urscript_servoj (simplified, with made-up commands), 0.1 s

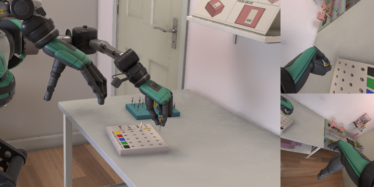R joints 69 130 -32 123 119 -65 9, 371 -419 294, 0 0 -100, 100 0 0, 96, tips 15 -12 123, 21 106 124, 4 106 125, -13 107 122, -28 104 102. L joints 102 22 -90 91 53 -65 41, 617 -36 91, 17 15 -97, -84 54 -6, 0, tips 15 -37 124, 16 -54 125, 6 -43 72, -10 -40 64, -21 -40 58. Torso joints 160. Camera 438 -1421 614, 8 95 -30, 100 -7 4
right: servoj([1.2068, 2.2639, -0.5509, 2.1520, 2.0850, -1.1319, 0.1584])
right: rq_move(0)
right: set_thumb([0.015, -0.012, 0.123])
right: set_index([0.021, 0.106, 0.124])
right: set_middle([0.004, 0.106, 0.125])
right: set_ring([-0.013, 0.107, 0.122])
right: set_little([-0.028, 0.104, 0.102])
left: servoj([1.7858, 0.3766, -1.5710, 1.5839, 0.9324, -1.1261, 0.7102])
left: rq_move(255)
left: set_thumb([0.015, -0.037, 0.124])
left: set_index([0.016, -0.054, 0.125])
left: set_middle([0.006, -0.043, 0.072])
left: set_ring([-0.010, -0.040, 0.064])
left: set_little([-0.021, -0.040, 0.058])
set_torso([0.160])

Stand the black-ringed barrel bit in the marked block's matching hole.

left: servoj([1.7502, 0.3147, -1.5881, 1.5318, 0.8842, -1.1143, 0.7468])
left: set_thumb([0.015, -0.038, 0.124])
left: set_index([0.016, -0.053, 0.125])
